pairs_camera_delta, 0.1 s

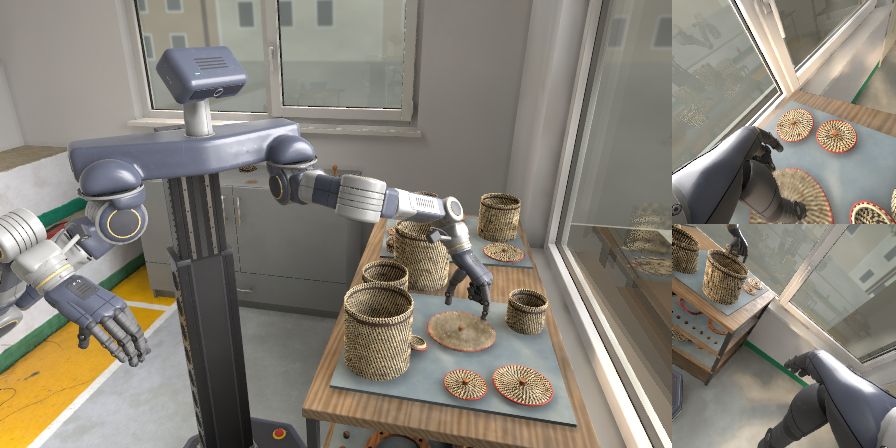R -379 208 778, 4 92 38, 97 5 -23, 96, tips 15 -12 123, 21 106 124, 4 106 125, -13 107 122, -28 104 102. L 317 203 1115, -15 95 27, -77 -28 57, 53, tips 15 -1 124, 15 -93 125, 6 -44 74, -10 -40 66, -21 -39 60. Base. Camera 752, -1 -92 -39

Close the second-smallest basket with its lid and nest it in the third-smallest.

R: position x=+0 y=+0 z=+0 | L: position x=-28 y=+14 z=+10 rotation rx=-1.8 ry=+1.4 rz=+4.5 grip=+1 thumb thumb_x=+0 thumb_y=+0 thumb_z=+0 index index_x=+0 index_y=+0 index_z=+0 middle middle_x=+0 middle_y=+0 middle_z=+0 ring ring_x=+0 ring_y=+0 ring_z=+1 little little_x=+0 little_y=+0 little_z=+0 | base forward=+0 left=+0 turn_left=+0.0
